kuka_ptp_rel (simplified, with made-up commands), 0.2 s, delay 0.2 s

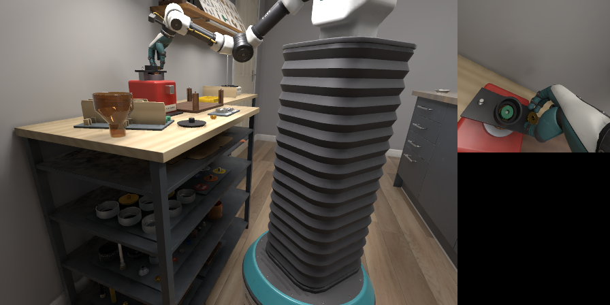R joints 20 45 88 13 -89 56, 464 -585 1052, 0 0 -100, 47 -88 -1, 27, tips 16 25 124, 24 67 126, 6 67 125, -10 40 66, -21 39 59. Torso joints 454. Base. Camera 720 559 1025, -46 -83 -32, -88 48 2

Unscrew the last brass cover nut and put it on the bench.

PTP_REL {A1 -0.20, A2 0.19, A3 0.21, A4 0.19, A5 -0.01, A6 0.18}
GRIP(25.7)
